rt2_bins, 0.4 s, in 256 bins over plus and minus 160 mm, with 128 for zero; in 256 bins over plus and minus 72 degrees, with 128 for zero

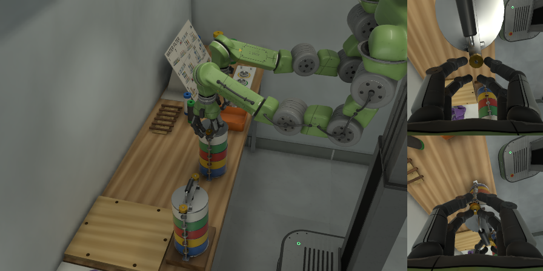R 565 -84 272, 1 2 -100, -95 31 -1, 6, tips 18 -11 147, 18 11 147, -18 11 146, -18 -10 146. L 575 86 260, 0 0 -100, -98 19 0, 29, tips 19 23 147, 18 -22 147, -18 -12 143, -18 11 144. Base. Camera 293 1244 1224, 19 -75 -63, -97 -24 -1

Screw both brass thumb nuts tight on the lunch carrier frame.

0 128 128 128 128 128 128 244 128 128 128 128 128 128 128 128 128 128 127 128 120 127 128 128 128 188 189 128 127 128 128 128 128 128 123 129 128 133 129 128 128 128
